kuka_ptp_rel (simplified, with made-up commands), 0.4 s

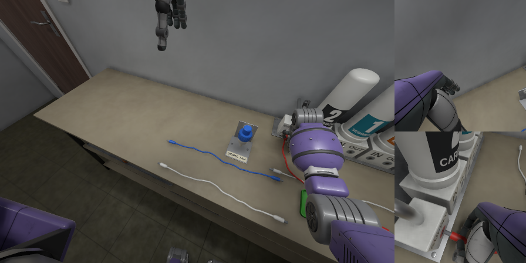R joints 53 11 -9 62 0 -83 116, 607 -270 30, 43 35 -83, -20 -86 -47, 0, tips 18 36 106, 18 58 108, 6 45 62, -10 43 55. L joints 133 51 -81 116 82 -93 65, 460 152 472, 0 0 -100, -100 0 0, 96, tips 15 12 123, 21 -106 124, 4 -106 125, -13 -107 122. Torso joints 485. Base. Head 14 52. Camera 130 18 589, 60 15 -79, 24 -97 0

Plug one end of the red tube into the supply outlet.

R: PTP_REL {A1 1.62, A2 -0.19, A3 -0.03, A4 -2.69, A5 -0.04, A6 1.08, A7 -0.27}
R: GRIP(0.0)
L: PTP_REL {A1 -0.01, A2 -0.08, A3 -0.02, A4 -0.06, A5 -0.02, A6 0.00, A7 0.01}
